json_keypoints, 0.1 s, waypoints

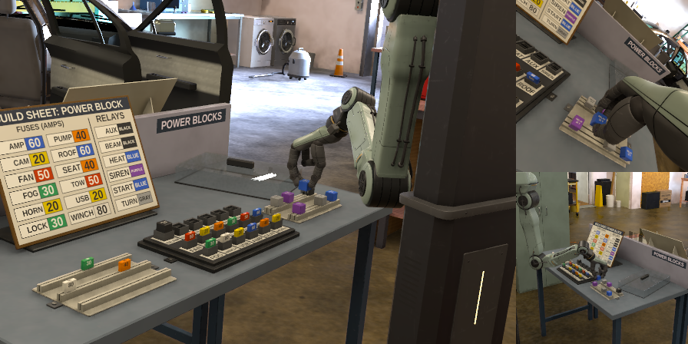R 504 -123 95, 0 0 -100, 95 33 0, 21, tips 19 35 148, 30 75 150, 7 76 149, -13 49 75. Base. Camera -966 1119 613, 78 -57 -25, -57 -81 8
{"arm": {"points": [504.0, -122.3, 215.0, 485.0, -129.3, 95.0, 523.8, -116.0, 95.1], "thumb": [19.0, 35.2, 148.1], "index": [30.3, 74.8, 150.1], "middle": [7.4, 75.8, 148.9], "ring": [-13.4, 48.6, 74.6]}, "base": [0.0, 0.0, 0.000]}

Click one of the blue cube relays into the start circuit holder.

{"arm": {"points": [501.8, -73.0, 212.8, 489.2, -77.2, 92.8, 514.3, -68.5, 92.9], "thumb": [22.6, 65.1, 137.5], "index": [28.0, 58.2, 144.5], "middle": [6.9, 62.7, 143.5], "ring": [-13.4, 49.1, 71.7]}, "base": [0.4, 0.0, 0.000]}
